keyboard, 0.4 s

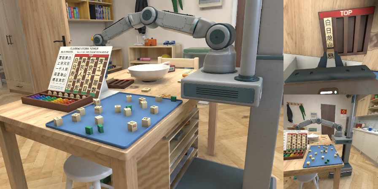R -256 260 1354, 0 100 1, 95 1 -32, 23. Base. Camera 334, -1 28 96, 100 5 0

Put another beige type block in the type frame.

> f9 x10
